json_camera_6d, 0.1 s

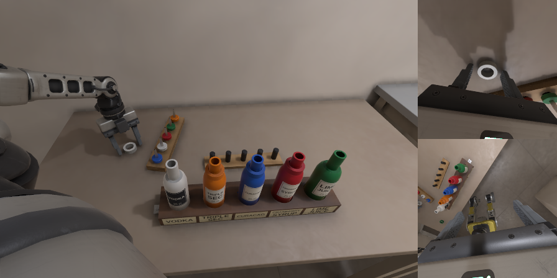R 323 -65 66, 0 71 71, 81 42 -42, 110. L -271 23 689, 13 81 58, 77 -45 46, 62. Base. Head 36 45. Camera 1303, 0 -71 -71
{"right": {"position": [0.323, -0.065, 0.066], "rotation": [0.589, -0.571, 0.572, 0.808, 0.417, -0.416], "gripper": 0.110}, "left": {"position": [-0.271, 0.023, 0.689], "rotation": [-0.626, -0.385, 0.678, 0.769, -0.448, 0.456], "gripper": 0.062}, "base": [0.000, 0.000, 0.000], "head": [0.630, 0.785]}

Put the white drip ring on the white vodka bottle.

{"right": {"position": [0.324, -0.065, 0.065], "rotation": [0.589, -0.572, 0.571, 0.808, 0.417, -0.416], "gripper": 0.110}, "left": {"position": [-0.271, 0.025, 0.691], "rotation": [-0.626, -0.385, 0.678, 0.769, -0.448, 0.456], "gripper": 0.022}, "base": [0.000, 0.000, 0.000], "head": [0.627, 0.784]}
